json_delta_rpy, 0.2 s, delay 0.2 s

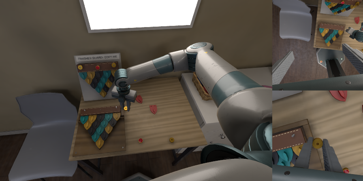R 546 -126 87, 0 -1 -100, -63 -78 1, 26. L 611 170 690, 0 0 -100, 0 -100 0, 128. Base. Head -21 50. Camera 128 -28 768, 59 -24 -77, -37 -93 0

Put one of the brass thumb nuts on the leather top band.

{"right": {"position": {"x": 15.1, "y": 37.0, "z": 3.0}, "rotation": {"roll": 0.0, "pitch": 0.2, "yaw": 9.5}, "grip": 0.00}}
